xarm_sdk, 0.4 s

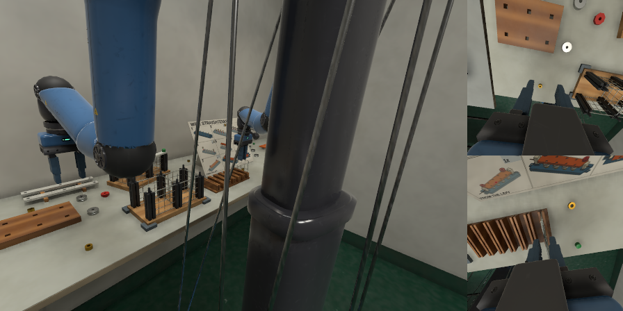R 517 -367 108, 0 -1 -100, 25 -97 1, 19. L 390 331 182, 0 0 -100, 26 -97 0, 45. Base. Camera -306 280 439, 77 -56 -30, -57 -82 7
right.set_servo_cartesian([517.2, -366.7, 107.7, 179.7, 0.0, 14.6])
right.set_gripper_position(173)
left.set_servo_cartesian([390.0, 331.1, 181.8, -179.8, 0.2, 14.9])
left.set_gripper_position(402)
base.move(0.0, 0.0, 0.0)

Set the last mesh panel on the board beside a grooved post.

right.set_servo_cartesian([517.9, -366.9, 64.8, 179.9, -0.4, 15.1])
base.move(0.0, -0.2, 0.0)
